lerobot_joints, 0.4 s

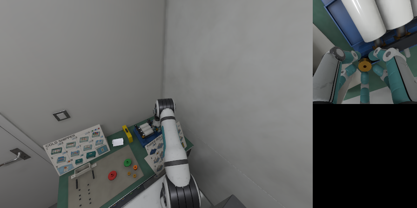R joints 26 61 78 0 41 56, 621 -275 144, 0 0 -100, 13 -99 0, 36, tips 0 -26 146, 25 -8 147, 15 21 147, -15 21 146, -24 -8 147. Torso joints 872. Base. Camera 16 137 1033, 67 -44 -60, -55 -83 0
{"j1.pos": 26.3, "j2.pos": 61.0, "j3.pos": 78.0, "j4.pos": 0.3, "j5.pos": 41.0, "j6.pos": 56.2, "grip.pos": 23, "thumb_x.pos": 0.0, "thumb_y.pos": -26.2, "thumb_z.pos": 146.4, "index_x.pos": 24.6, "index_y.pos": -8.0, "index_z.pos": 146.8, "middle_x.pos": 15.1, "middle_y.pos": 20.6, "middle_z.pos": 146.6, "ring_x.pos": -15.4, "ring_y.pos": 21.2, "ring_z.pos": 146.4, "little_x.pos": -24.5, "little_y.pos": -8.2, "little_z.pos": 146.8, "t1.pos": 872.2, "forward.pos": 0.0, "left.pos": 0.0, "turn_left.pos": 0.0}

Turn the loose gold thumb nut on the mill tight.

{"j1.pos": 26.4, "j2.pos": 61.0, "j3.pos": 78.1, "j4.pos": 0.4, "j5.pos": 40.8, "j6.pos": 7.4, "grip.pos": 23, "thumb_x.pos": 0.0, "thumb_y.pos": -26.5, "thumb_z.pos": 146.2, "index_x.pos": 24.5, "index_y.pos": -7.9, "index_z.pos": 146.8, "middle_x.pos": 15.2, "middle_y.pos": 20.7, "middle_z.pos": 146.6, "ring_x.pos": -15.2, "ring_y.pos": 21.1, "ring_z.pos": 146.4, "little_x.pos": -24.4, "little_y.pos": -8.1, "little_z.pos": 146.8, "t1.pos": 872.2, "forward.pos": 0.0, "left.pos": 0.1, "turn_left.pos": 0.0}
